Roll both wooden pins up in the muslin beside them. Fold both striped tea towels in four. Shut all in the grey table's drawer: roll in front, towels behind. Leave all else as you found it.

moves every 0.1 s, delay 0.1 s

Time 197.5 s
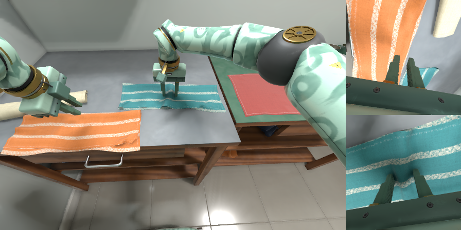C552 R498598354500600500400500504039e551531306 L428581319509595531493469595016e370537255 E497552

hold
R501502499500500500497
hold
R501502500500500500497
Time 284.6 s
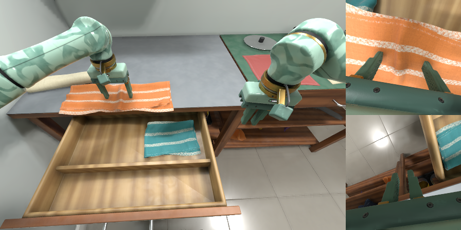C552 R557584310499600500401499513018e622538278 L449594347500600500400500495078e404545290 E497552

L500501500500500500497
hold
L500501499500500500497
hold
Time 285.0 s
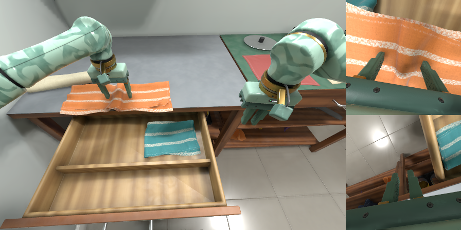C552 R557584310499600500401499513018e622538278 L449594347500600500400500495072e404545290 E497552

L499501499500500500497
hold
L500501500500500500497
hold
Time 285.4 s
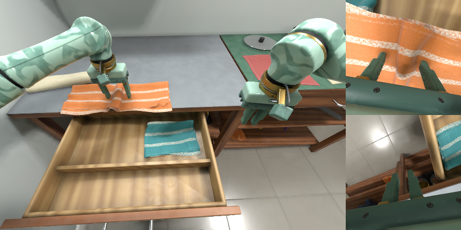C552 R557584310499600500401499513018e622538278 L449594347500600500400500495066e403545290 E497552

L500501500500500500497
hold
L500501499500500500497
hold
